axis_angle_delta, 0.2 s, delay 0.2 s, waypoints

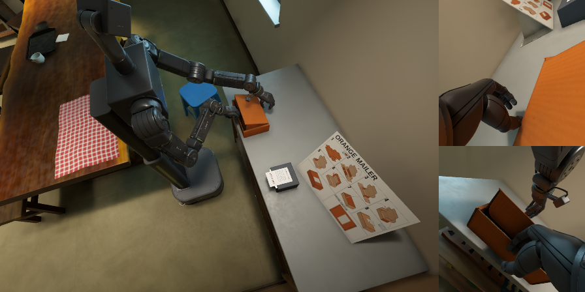R 419 2 72, 5 0 -100, 100 1 5, 20, tips 12 23 105, 18 55 106, 3 56 105, -10 56 102, -23 58 92. L 630 -12 68, 4 -3 -100, -81 59 -5, 22, tips 14 -21 105, 17 -56 105, 3 -56 105, -11 -56 102, -24 -58 92. Base. Camera 285 -682 1119, 0 45 -89, 95 -28 -14

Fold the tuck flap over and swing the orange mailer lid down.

right position: -0.2 0.0 -0.7; rotation: -0.03 1.00 0.01 2.8; gripper: 2.2; thumb: 0.0 -0.1 0.0; index: 0.0 0.0 -0.1; middle: 0.0 0.1 0.1; ring: 0.0 0.0 -0.1
left position: -0.1 0.0 0.0; rotation: -0.45 -0.17 0.88 0.3; gripper: 2.4; thumb: 0.1 0.1 0.0; middle: 0.0 0.0 0.0; little: 0.0 0.0 0.0
base: 0.0 0.0 0.0
